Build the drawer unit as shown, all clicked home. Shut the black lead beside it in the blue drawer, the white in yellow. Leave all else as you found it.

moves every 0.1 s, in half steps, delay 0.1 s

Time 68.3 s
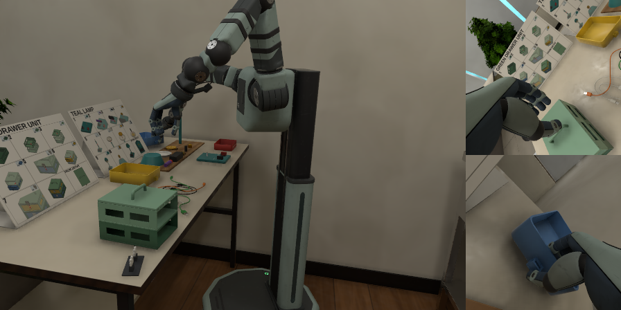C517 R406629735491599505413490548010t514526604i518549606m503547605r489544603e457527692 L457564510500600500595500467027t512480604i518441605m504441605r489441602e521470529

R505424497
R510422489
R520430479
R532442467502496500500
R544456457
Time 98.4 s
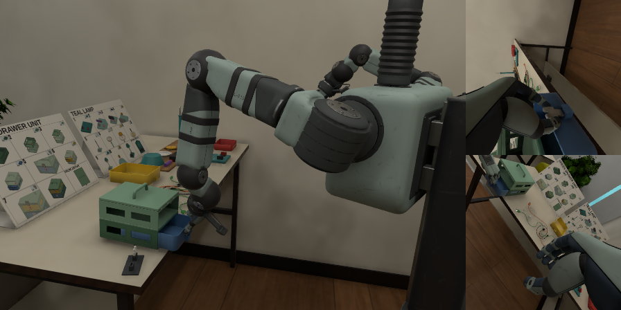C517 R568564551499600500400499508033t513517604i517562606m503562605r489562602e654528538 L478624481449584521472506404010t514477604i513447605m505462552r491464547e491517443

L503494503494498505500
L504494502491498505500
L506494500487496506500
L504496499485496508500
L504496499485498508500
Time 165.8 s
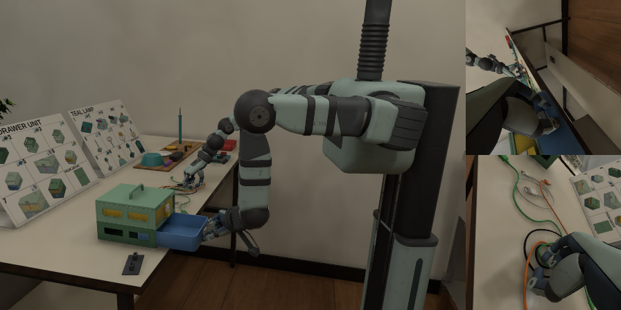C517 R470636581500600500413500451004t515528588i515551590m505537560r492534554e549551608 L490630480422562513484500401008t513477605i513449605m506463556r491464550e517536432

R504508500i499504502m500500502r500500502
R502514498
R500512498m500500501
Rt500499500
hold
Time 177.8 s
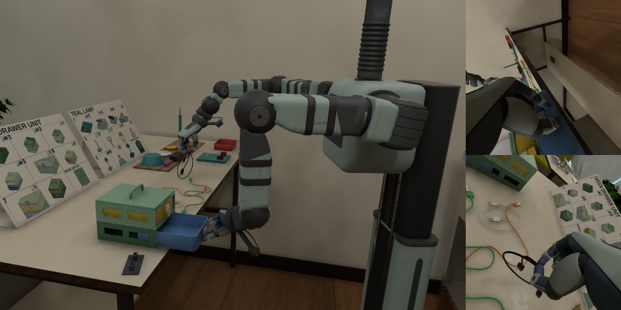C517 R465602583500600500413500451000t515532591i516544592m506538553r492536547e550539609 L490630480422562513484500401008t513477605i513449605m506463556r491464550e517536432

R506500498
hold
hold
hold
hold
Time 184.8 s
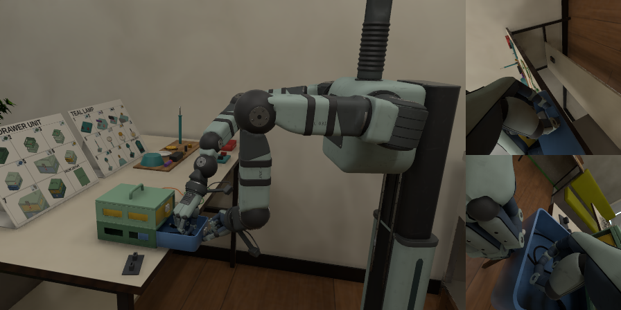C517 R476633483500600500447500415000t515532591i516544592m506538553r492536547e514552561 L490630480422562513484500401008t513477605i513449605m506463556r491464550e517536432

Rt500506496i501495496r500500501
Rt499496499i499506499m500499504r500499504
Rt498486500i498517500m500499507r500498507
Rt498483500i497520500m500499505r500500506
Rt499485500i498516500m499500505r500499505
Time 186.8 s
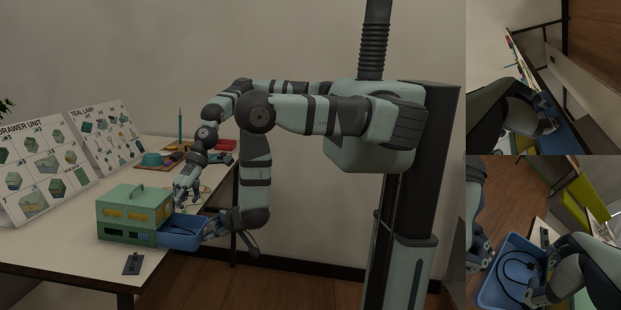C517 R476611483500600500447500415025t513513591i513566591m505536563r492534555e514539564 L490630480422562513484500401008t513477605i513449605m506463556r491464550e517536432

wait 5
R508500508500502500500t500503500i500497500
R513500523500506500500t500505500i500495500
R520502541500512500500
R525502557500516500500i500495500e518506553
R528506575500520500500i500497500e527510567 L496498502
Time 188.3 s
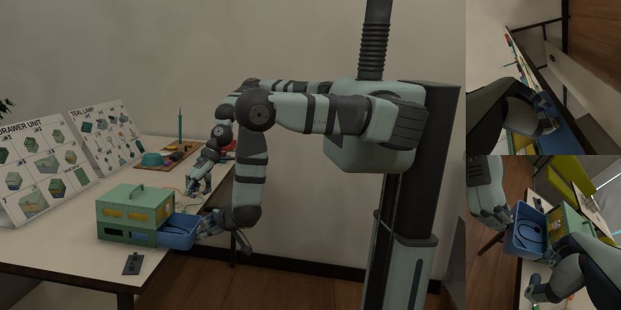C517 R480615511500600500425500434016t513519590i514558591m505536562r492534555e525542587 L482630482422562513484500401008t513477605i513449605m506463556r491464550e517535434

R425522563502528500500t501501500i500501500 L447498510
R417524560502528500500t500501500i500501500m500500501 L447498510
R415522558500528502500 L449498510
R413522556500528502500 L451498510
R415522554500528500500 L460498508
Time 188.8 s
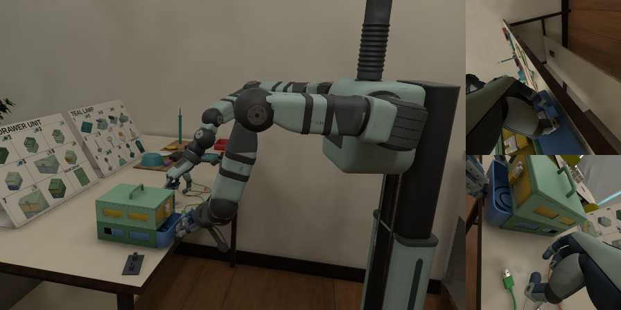C517 R461621526500600500411500454015t514520590i514559591m505536562r492534555e525544586 L469630484422562513484500401008t512477605i513449605m506463556r491464550e517536436

R418522550500526500500e478526459 L470498507
R428518543502524502500 L480498503
R442516533502520502500 L490498502
R459510522500514502500 L496498498t499494498
R473506513500508502500 Lt499493498i501506498
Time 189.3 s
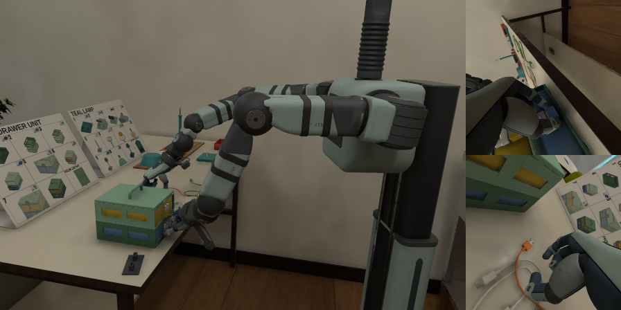C517 R441627538500600500403501474015t514520590i514559591m505536563r492534555e520549577 L462630486422562513484500401008t512477605i513449605m506463556r491464550e516538438

R488500505 Lt500492498i501507498m500500499r500500499
R498498500 Lt500491498i501508498m500499498r500500498
R502498500500502500500 L500498498t501490497i502509497m500500498
R502498498 Lt501489497i502510497m500499498r500499498
hold
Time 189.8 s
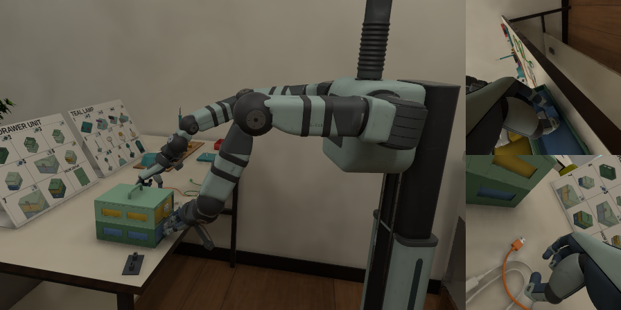C517 R437628540500600500402500479015t514520590i514559591m505536563r492534555e518550574 L462630486422562513484500401008t512476604i514449605m506463554r491464548e516538438

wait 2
Lt500494499i500505499
Lt500501500i500501500
Li500499500
Lt500501500
Li500499500
Lt500501500i500498500
Lt500505500i500494500m500500501r500500501
Lt500506500i499489500m500501504r500501504
Li498488500m500500505
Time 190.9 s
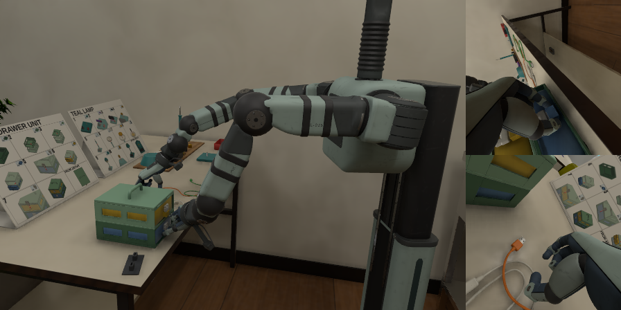C517 R437628540500600500402500479015t514520590i514559591m505536563r492534555e518550574 L462630486422562513484500401012t512479604i514447605m506462553r491463547e516538438

Lt500501500i498489500m500500505r500501504
Li498493499m500500505r500501504
Lm500501504r500501504
L510496498i499497500r500501503
L528490495
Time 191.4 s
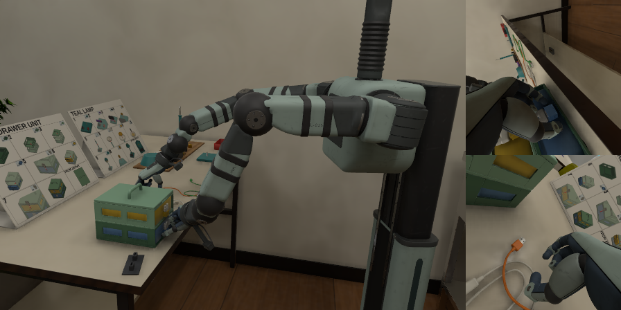C517 R437628540500600500402500479015t514520590i514559591m505536563r492534555e518550574 L461630486422562513484500401021t512483604i512436604m506463561r491465554e516538438

L545486490i500502501
L549484488i501505501
L538488492
L520492495
L506498498
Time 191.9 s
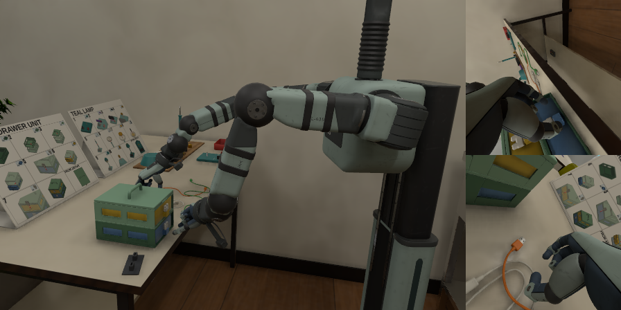C517 R437628540500600500402500479015t514520590i514559591m505536563r492534555e518550574 L471627484422561513484500401020t512482604i513438606m506463562r491466555e517532437

hold
hold
hold
L500478500
L496456502
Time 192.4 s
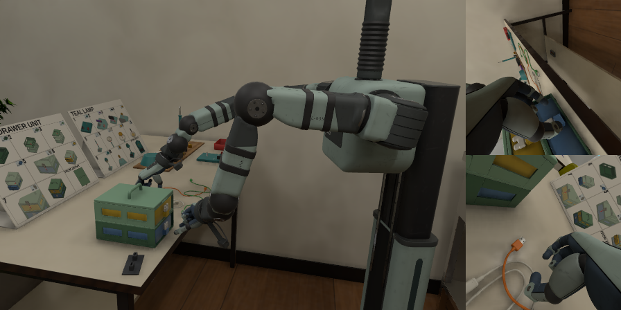C517 R437628540500600500402500479015t514520590i514559591m505536563r492534555e518550574 L471627484422562513484500401019t512482604i513438606m506463562r491466555e517531437

L492444502500498500500
L494450502e508460494
L498468500
L500486498
hold
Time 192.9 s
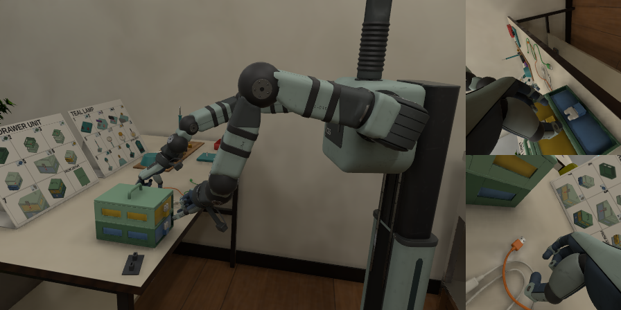C517 R437628540500600500402500479015t514520590i514559591m505536563r492534555e518550574 L469617485422562512485500401019t512482604i513438606m506463562r491466555e519522436

hold
L496500502
L490500504500498500500
L484498505500496500500
L478498505
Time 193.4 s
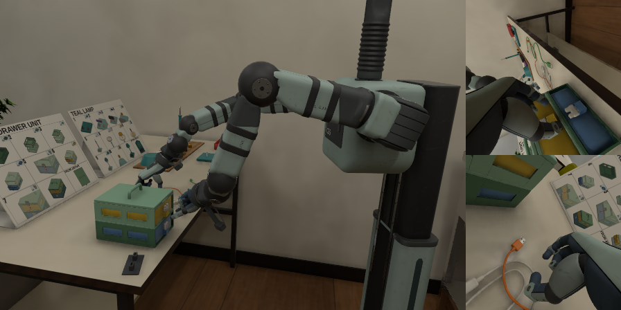C517 R437628540500600500402500479015t514520590i514559591m505536563r492534555e518550574 L468616485422562512485500401019t512482604i513438606m506463562r491466555e519522437

L478498505500498502500
L480498503
L486498501
L490498502
hold
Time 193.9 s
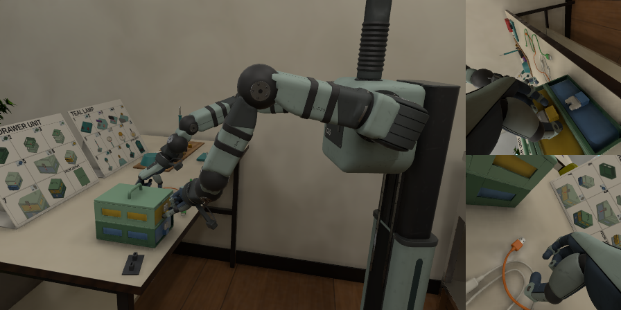C517 R437628540500600500402500479015t514520590i514559591m505536563r492534555e518550574 L462616486422561510487500401019t512482604i513439606m506463562r491466555e518524438

hold
hold
Lt500497500i499504500
Lt501496500i500505500
Lt501496500i500506500
Lt500496500i500506500
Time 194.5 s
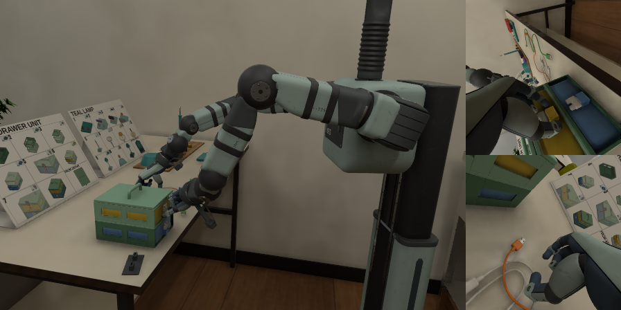C517 R437628540500600500402500479015t514520590i514559591m505536563r492534555e518550574 L462616487422561511486500401016t512480604i513441606m506463562r491466555e518524438

Lt500496500i500506500
Lt500496500i500506500
Lt500501500i501507500
Lt500498500i500504499
Lt500493498i501508497m500500499r500500499
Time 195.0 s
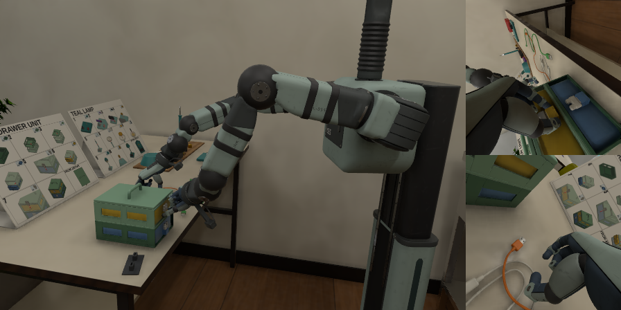C517 R437628540500600500402500479015t514520590i514559591m505536563r492534555e518550574 L462616487422561511486500401009t513477605i513448606m506463562r491466555e518524438

Lt501487497i501510496m500500497r500500497
Lt501488497
Lt501488496i502510496m500500497
Lm500500497r500500498
Lt500492498i501507498r500500498
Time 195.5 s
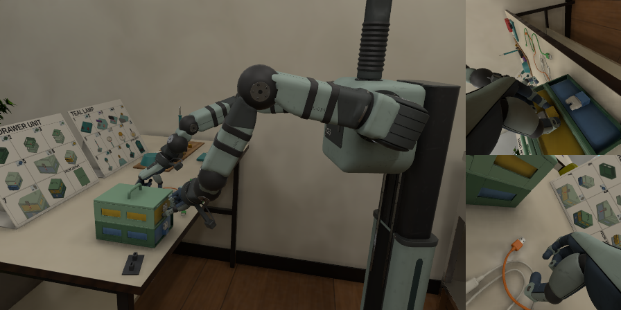C517 R437628540500600500402500479015t514520590i514559591m505536563r492534555e518550574 L461616486422561510487500401007t513476604i513449605m506463558r491466552e518524438

Lt500496499i500505499m500500497r500500498
R502504500 L504498496r500499498
R502514498500498500500 L510498496
R500528498 L522500495
R500536496502498500500 L534500492
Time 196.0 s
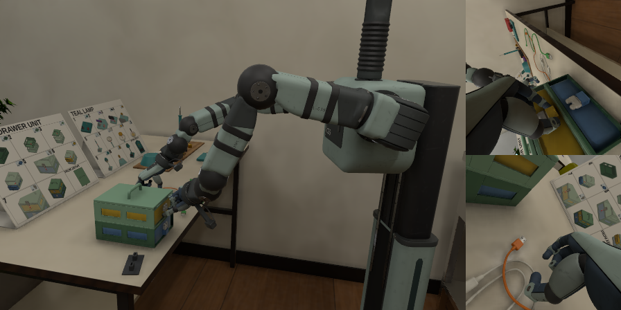C517 R437630540500600500402500478015t514520590i514559591m505536563r492534555e518552572 L462616486422561510487500401008t513476604i513449606m506463555r491465549e518523438

R502532496 L545498490
R504524498500498500500 L549498490
R502516498 L551498490
R502512498 L553498490t501495499m500500501r500500501
L553498490
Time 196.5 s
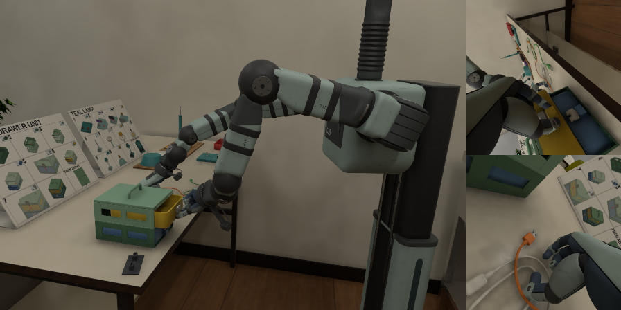C517 R436637539501600500403501477015t514520590i514559591m505536563r492534555e518555569 L474616484422561510487500401008t512477604i513449606m506463555r491465549e519521436

R504502500 L553498490
L551498490502500500500
R504498500 L546500492
L538500492
L530500495
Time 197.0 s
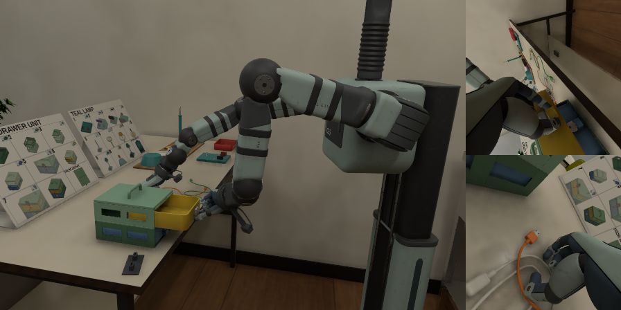C517 R436638539500600500403500477015t514520590i514559591m505536563r492534555e518556569 L486616481422561510487500401009t513477604i513449606m506463556r491465550e519521434

Ri500501501 L518498497
L508498498
hold
hold
hold
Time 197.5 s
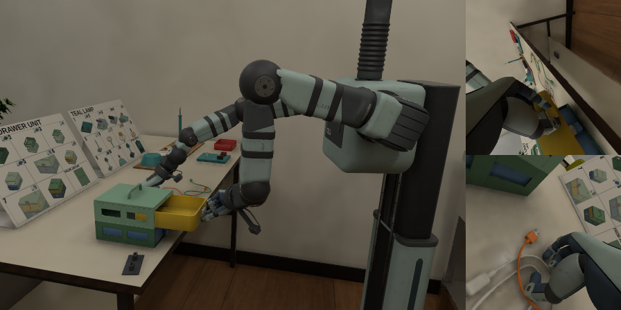C517 R436638539500600500403500477015t514520590i514559591m505536563r492534555e518556569 L489616481422561510487500401009t513477604i513449606m506463556r491465550e519522433

R502500498t500502500i500499500
R502502498t500505500i500495500
hold
Ri500495500
Rt500502500i500496501
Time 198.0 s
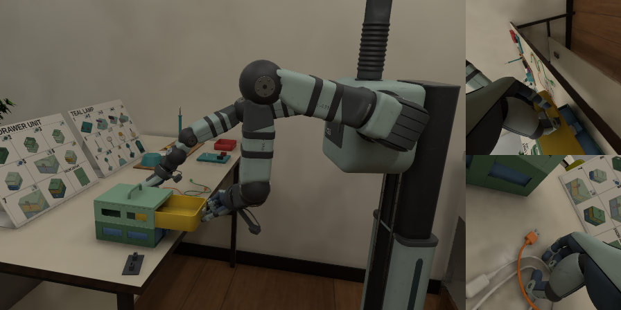C517 R436638539500600500403500477009t514524591i515554591m505536563r492534555e518556569 L489616481422561510487500401009t513477604i513449606m506463556r491465550e519522433

Ri500496501
Rt500502500i500496501
Rt500503500i500495500
Rt500503500i500495500
Rt500503500i500495500
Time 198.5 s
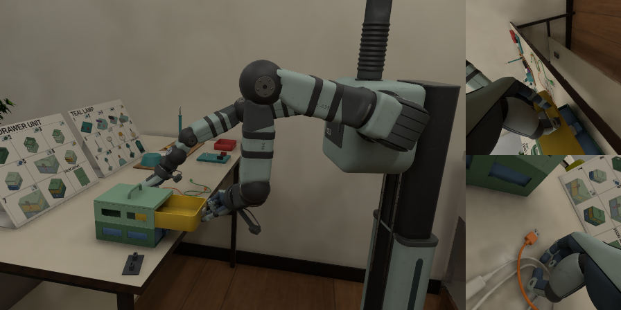C517 R436638539500600500403500477002t514527591i515548591m505536563r492534555e517556569 L489616481422561510487500401009t513477604i513449606m506463556r491465550e519522433

Rt500503500i500495500
Rt500503500
Rt500504500i500496500
Rt500504500i500496500
Rt500505500
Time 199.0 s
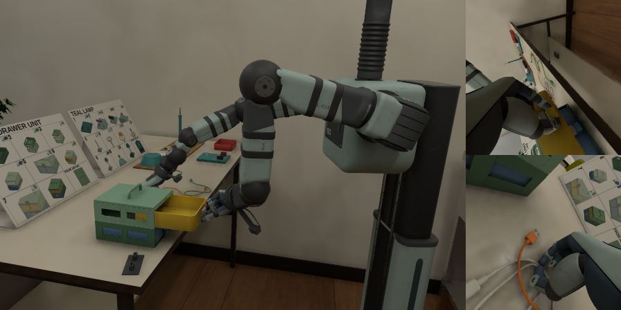C517 R436638539500600500403500477000t514531591i516544592m505536562r492534555e517556569 L489616481422561510487500401009t513477604i513449606m506463556r491465550e519522433

Rt500500499i501495498
Rt501503498i501497498
Rt501506497i501495497m500500498r500500499
Rt501509496i501493496m500500497r500500497
R506496500
R504492500m500500497
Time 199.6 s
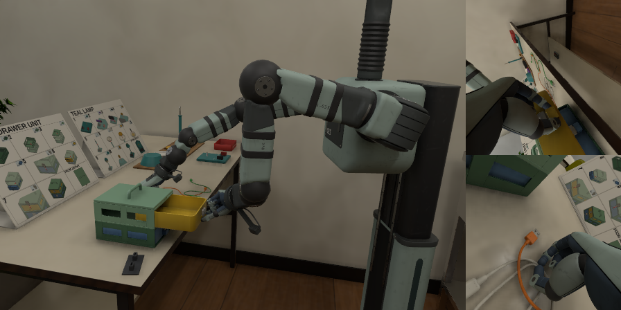C517 R436638539500600500403500477000t515531591i516543592m505536561r492534554e517556569 L489616481422561510487500401009t513477604i513449606m506463556r491465550e519522433

R502484500r500500498
R504476498m501500497r500500498
R504468500r500500498
R506464500m500500497r500500498
R506458500r500500498
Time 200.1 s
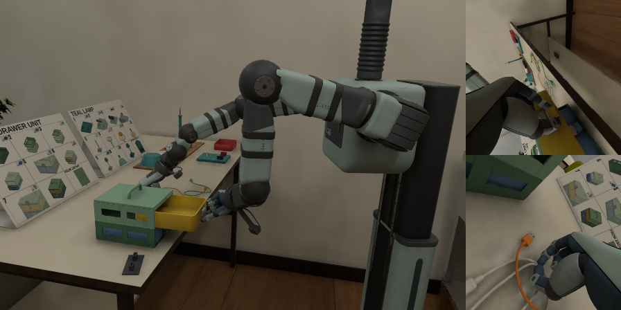C517 R436634539500600500403500477000t515531591i517543592m506536557r492534551e518553571 L489616481422561510487500401009t513477604i513449606m506463556r491465550e519521433

R508454500m500500498r500501498e503482514
R508452500m500501498r500501498
R510452500
R508450498r500501499
R508452500m500501499
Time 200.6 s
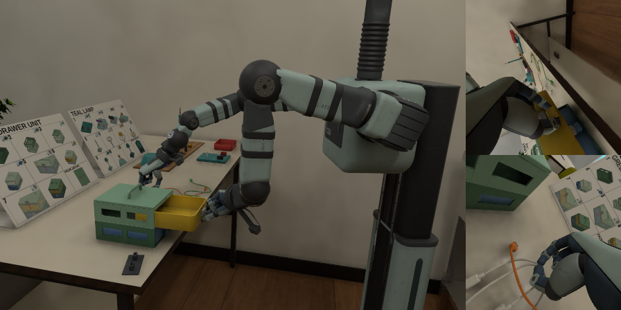C517 R438621540500600500403500477000t515531591i517543592m505537553r492535548e519545577 L489616481422561510487500401009t513477604i513449606m506463556r491465550e519522433

R508452500r500501499
R508452500
R506450500
R506448498
R504448498
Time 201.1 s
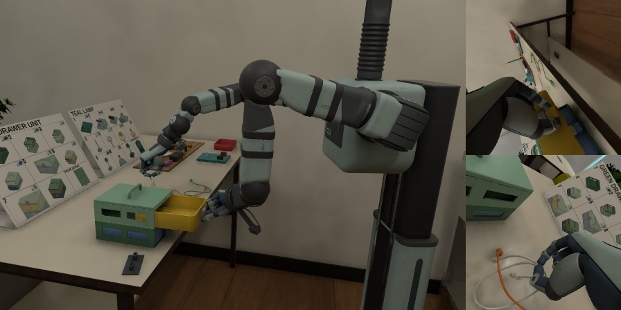C517 R439609540500600500403500477000t515531591i517543592m505538553r492536547e520538579 L489616481422561510487500401009t513477604i513449606m506463556r491465550e519522433

R504448498
R504458498
R504470500e500494498
R502482500
R502494500
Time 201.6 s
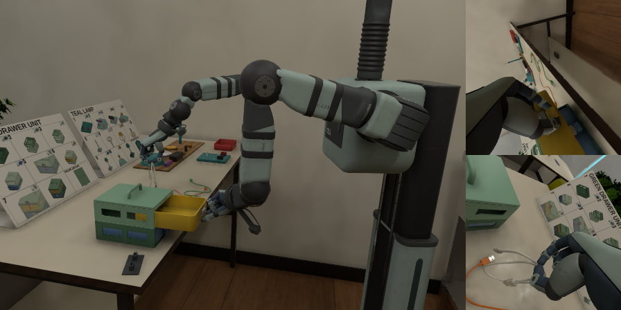C517 R439599540500600500403500477000t515531591i517543592m505538553r492536547e521534580 L489616481422561510487500401009t513477604i513449606m506463556r491465550e519522433

hold
hold
hold
hold
hold
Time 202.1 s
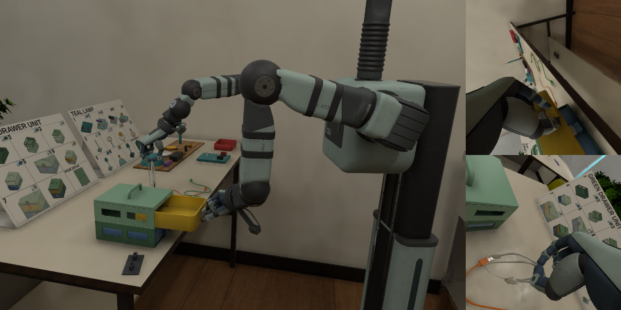C517 R439598540500600500403500477000t515531591i517543592m505538553r492536547e521534580 L489616481422561510487500401009t513477604i513449606m506463556r491465550e519522433

R510490496
R516482493
R529468487500502502500
R539458482
R551444478500502500500
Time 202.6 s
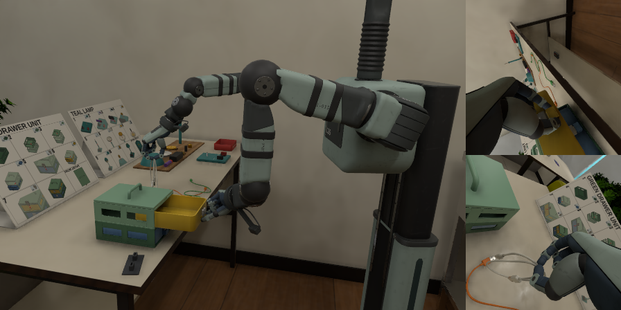C517 R443594538500600500403500477000t515531591i517543592m505538553r492536547e523531583 L489616481422561510487500401009t513477604i513449606m506463556r491465550e519522433

R559436473
R566434465500502500500
R566440459500504500500
R562450449e499476488
R559462437500502498500e491468472
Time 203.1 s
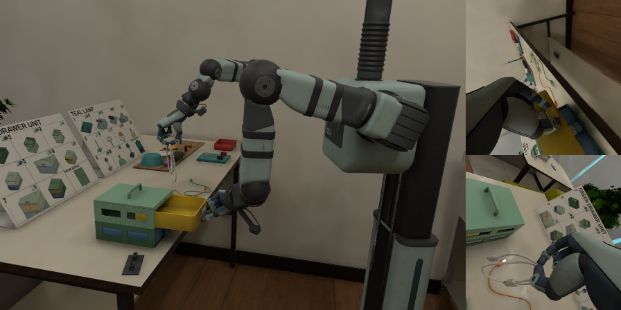C517 R457580531499600500402499479000t515531591i517543592m505538553r492536547e526523585 L489616481422561510487500401009t513477604i513449606m506463556r491465550e519522433

R552476422500502498500e486458455
R544486414e483452439
R534494408500502500500e480458425
R523498405500504500500e480458413
R509498404e480470407
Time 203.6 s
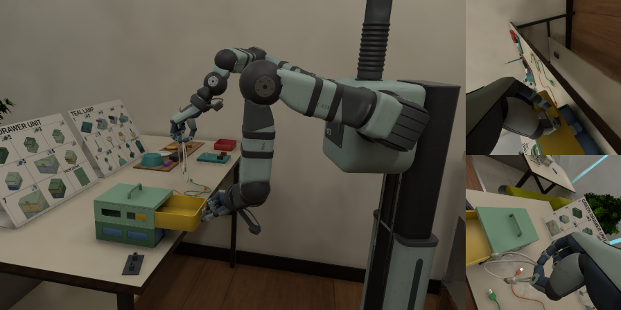C517 R470575509500600500402500482000t515531591i517543592m505538553r492536547e522511568 L489616481422561510487500401009t513477604i513449606m506463556r491465550e519522433

R498498408500502500500
R494500422500502500500
R493498436
R494498456
R497498472
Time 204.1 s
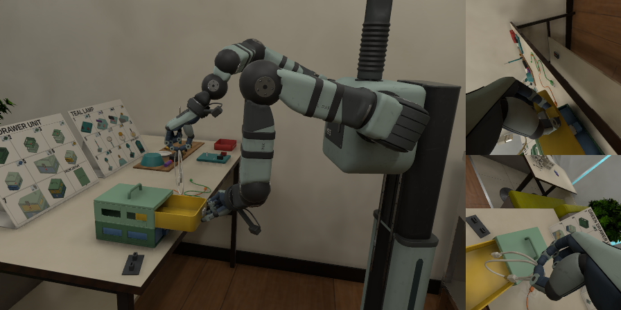C517 R468575488500600501401500484000t515531591i517543592m505538553r492536547e519508549 L489616481422561511487500401009t513477604i513449606m506463556r491465550e519521433

R499498488
R502498496
hold
hold
hold
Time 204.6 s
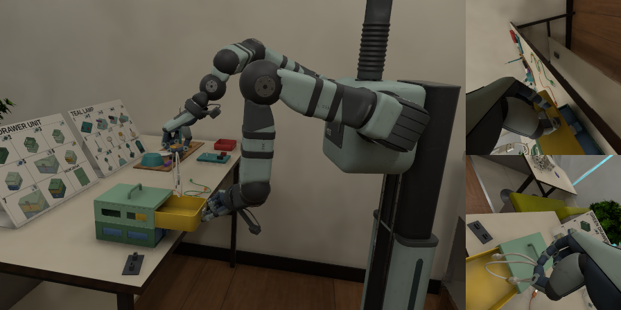C517 R468575486500600500401500484000t515531591i517543592m505538553r492536547e519508547 L489616481422561511487500401009t513477604i513449606m506463556r491465550e519522433

R502500500500502500500
R502502502
R500514502
R496528504
R494542506500502500500
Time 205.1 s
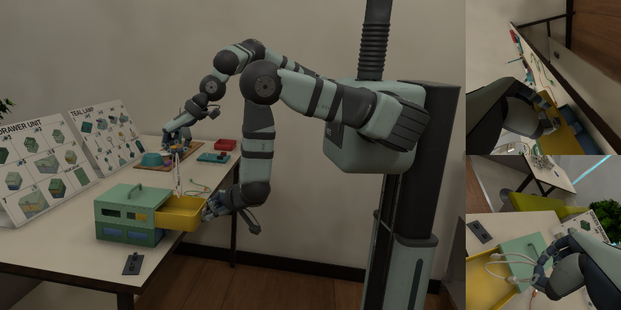C517 R467577486500600500401500484000t515531591i517543592m505538553r492536547e518510547 L489616481422561511487500401009t513477604i513449606m506463556r491465550e519522433

R492550508500504500500
R494554506e484538499
R494552506500502502500
R502544504
R512536503500498502500
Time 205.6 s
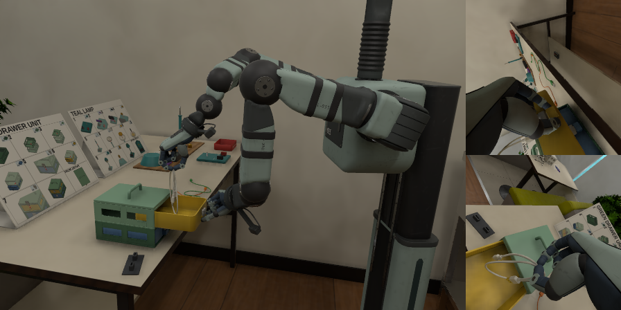C517 R465589487500600500401500486000t515531591i517543592m505538553r492536547e515516547 L489616481422561511487500401009t513477604i513449606m506463556r491465550e519521433

R524526501500494500500
R532518500498492500500
R536514500498492500500
R536514500500490500500
R532518500502484500500
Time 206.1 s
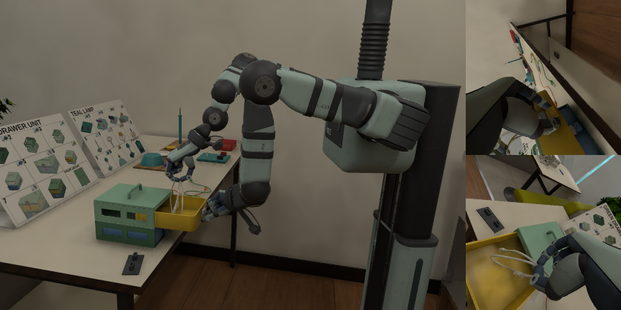C517 R471596487500600500402500482000t515531591i517543592m505538553r492536547e515519549 L489616481422561511487500401009t513477604i513449606m506463556r491465550e519522433

R526524499500478500500
R520530501500470500500
R514534501500466500500e498532538
R510536500500464500500
R506534500500462500500
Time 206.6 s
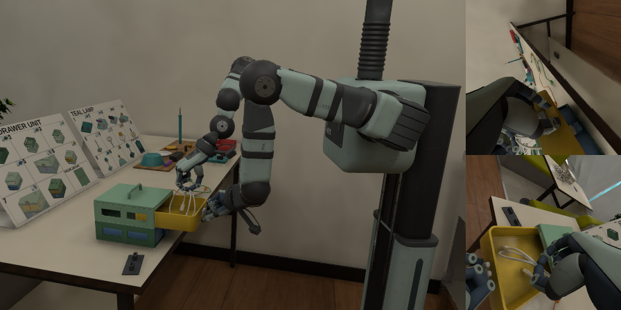C517 R476603487500600500408500461000t515531591i517543592m505538553r492536547e514523555 L489616481422561511487500401009t513477604i513449606m506463556r491465550e519522433

R498530498500462500500
R494530498500462500500
R492528496500462500500
R492528496500464500500
R492528496500468500500
